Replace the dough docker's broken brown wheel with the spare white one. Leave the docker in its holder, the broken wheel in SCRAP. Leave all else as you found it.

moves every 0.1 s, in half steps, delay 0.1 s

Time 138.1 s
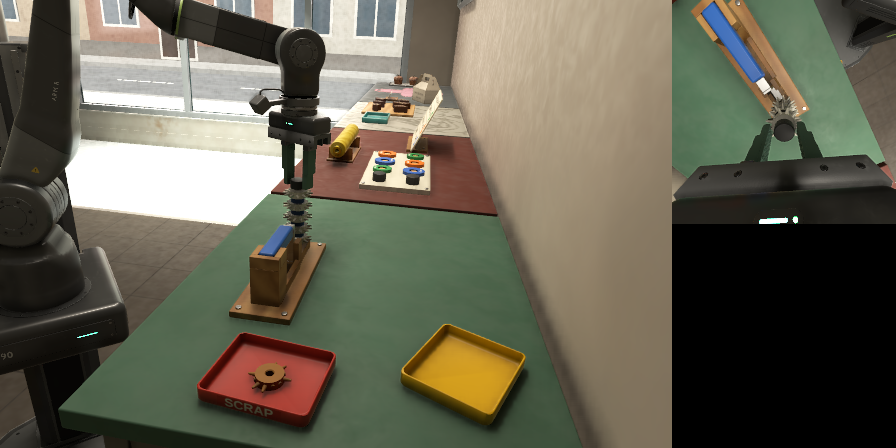C523 R484568462500600500416500554036e398476457

R498500498502388500500
R498498500500388500500
R498498500500388500500
R498500500500388500500
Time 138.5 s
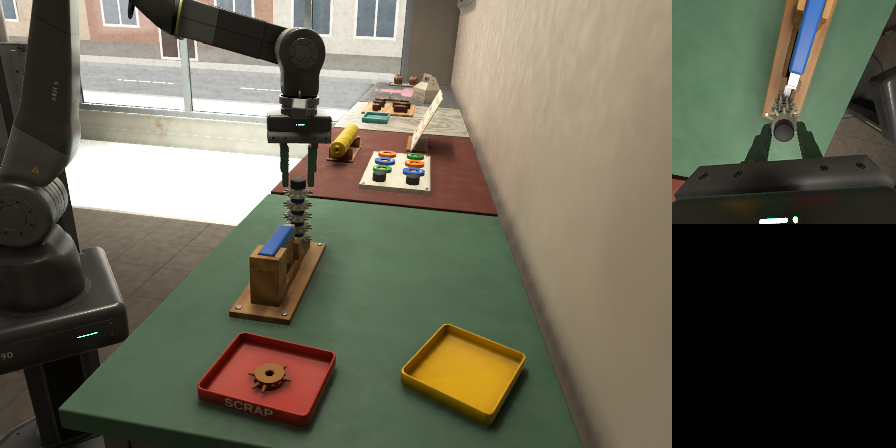C523 R484568462500600500404500473036e398476457

R498500498500388500500
R498498498500388500500
R498498498500390500500
R498500500500390500500
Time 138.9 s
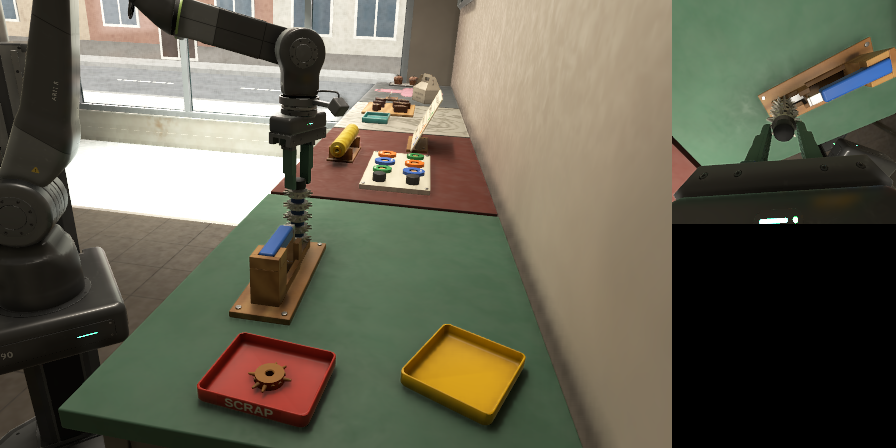C523 R484568462500600500456500410036e398476457

R498500500500388500500
R500498498500388500500
R500498498500388500500
R498500500500388500500
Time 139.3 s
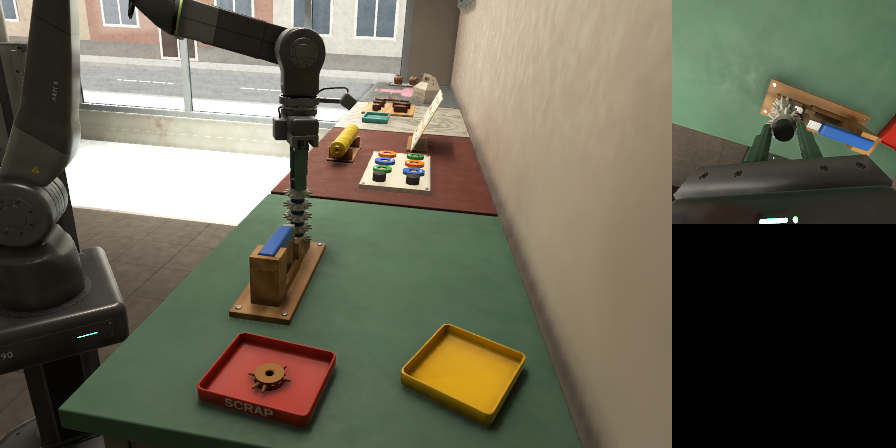C523 R484568462500600500537500407036e398476457

R498500500500388500500
R498498498500390500500
R498498498500390500500
R498498498502388500500
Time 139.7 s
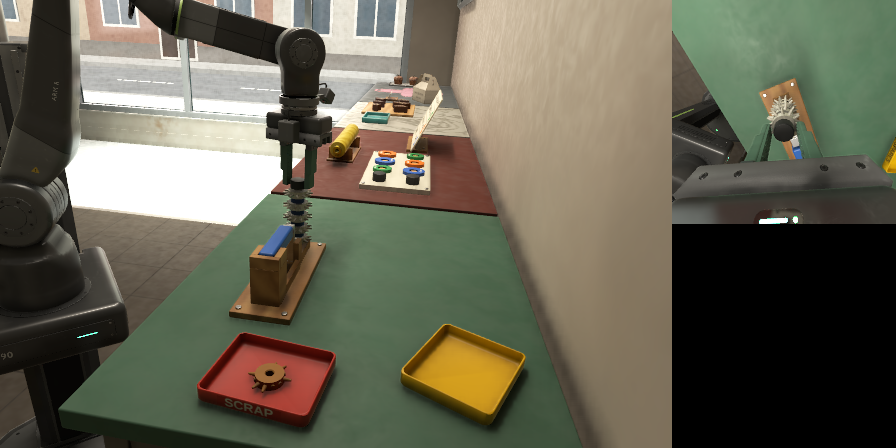C523 R484568462500600500594500465036e398476457

R498500500502388500500
R498500500500388500500
R498500500500388500500
R498498498500390500500
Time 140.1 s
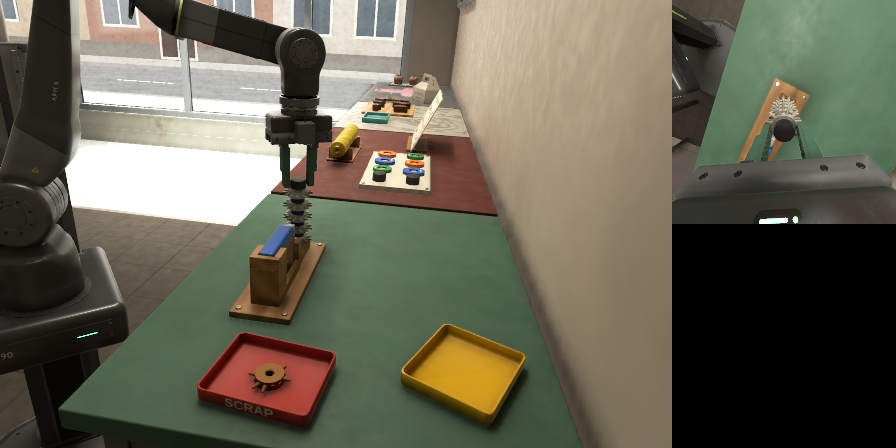C523 R484568463500600500589500546036e398476457

R498498498500390500500
R498498498500388500500
R500500500502388500500
R500500500502414500500
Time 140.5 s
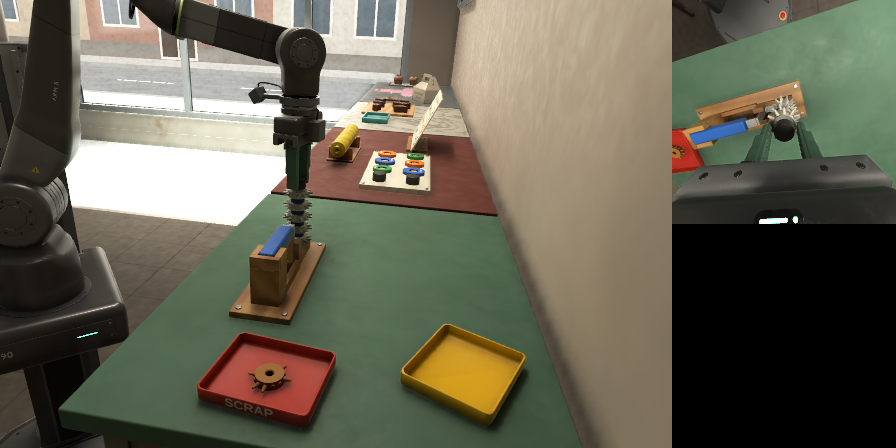C523 R484568462499600500525501597036e398476457

R498498498500458498500
hold
hold
hold
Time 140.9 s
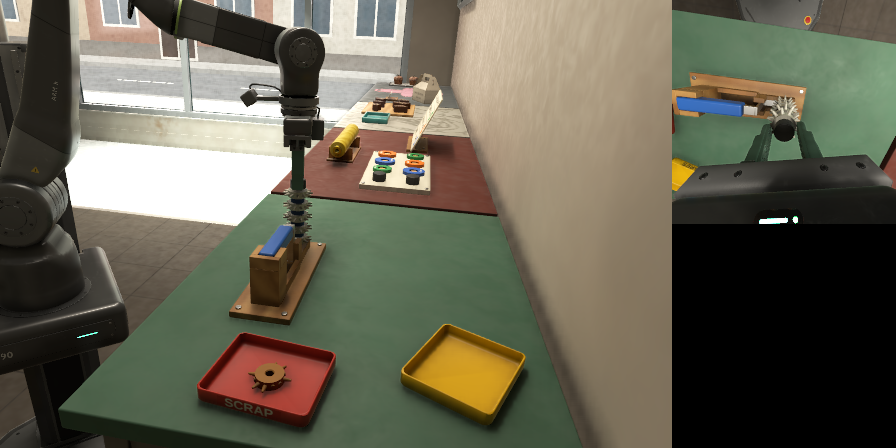C523 R484568462500600500496500600036e398476457

hold
R498500500500500500482
hold
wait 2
R498498498500508500500
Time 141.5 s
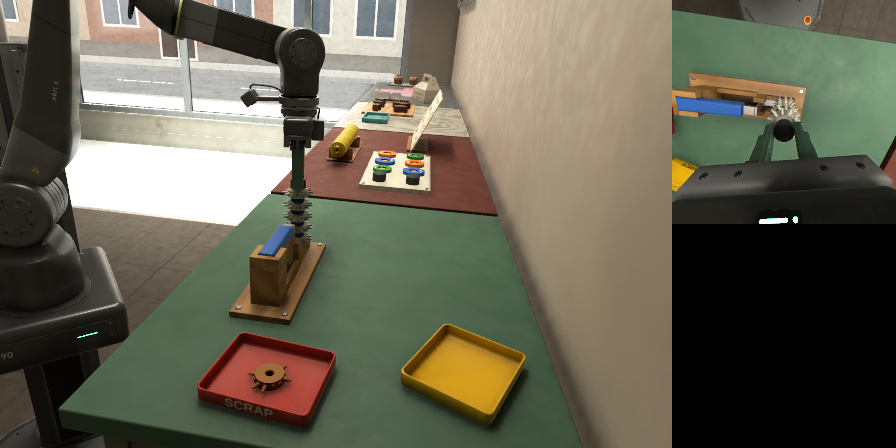C523 R484568463500600500496500600028e398476457

R498498498500546500500
R500498498500588500500
R500498498500608500500
R498498498500610500500
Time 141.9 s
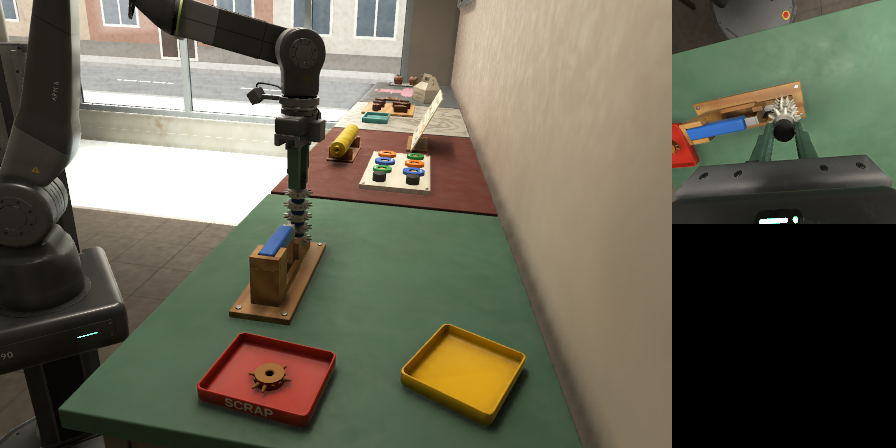C523 R484568462500600500540500592028e398476457

R498500498500612500500
R498500498500612500500
R498498498500612500500
R498500498500612500500
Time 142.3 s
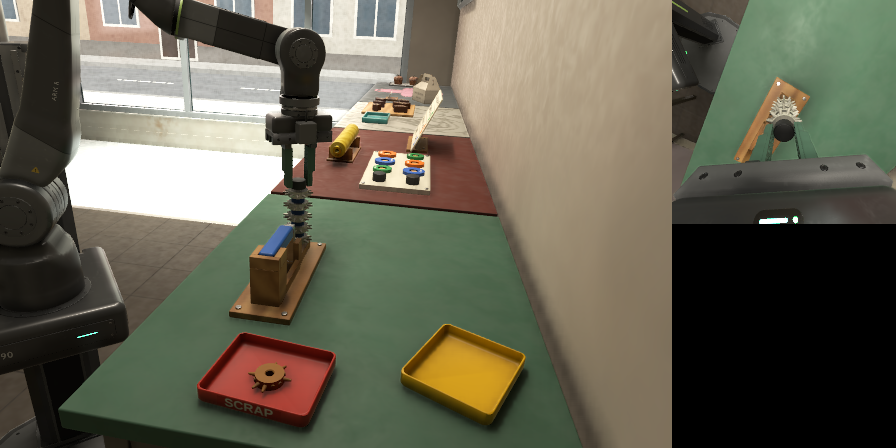C523 R484568462500600500595500532028e398476457

R498500498500610500500
R498500498500610500500
R498500498500612500500
R498500498500612500500
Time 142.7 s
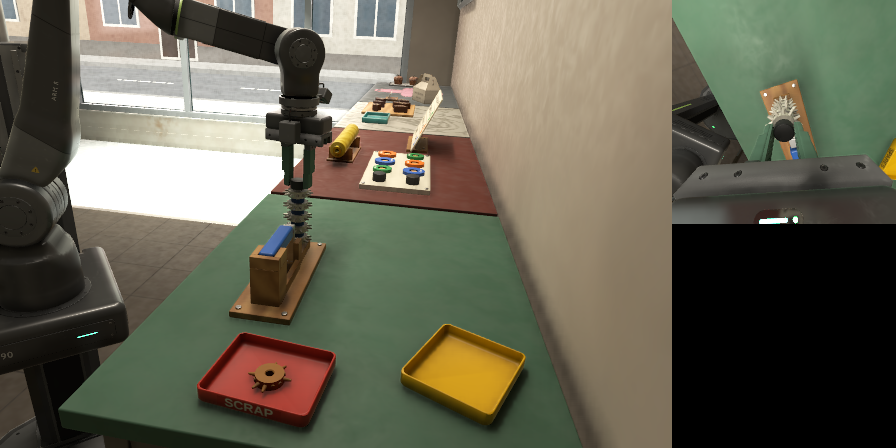C523 R484568462500600500587500452028e398476457

R498500498500612500500
R498500498500612502500
R498500498500612502500
R498500498500612500500
